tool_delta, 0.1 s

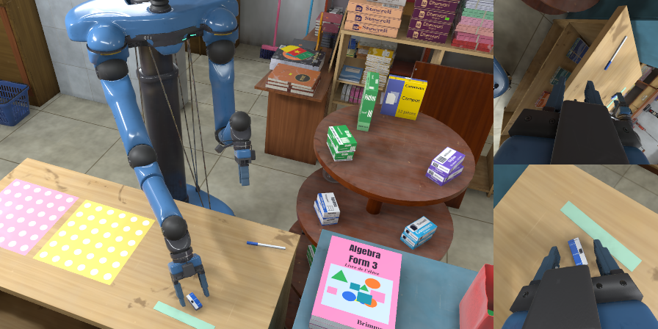R -129 1196 779, 28 79 -55, -89 0 -45, 67. L 22 1118 1225, 9 86 -51, 15 -52 -84, 39. Camera 1225, 2 65 76, 100 -3 0

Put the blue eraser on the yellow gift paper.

R494502510500500500492 L500500501
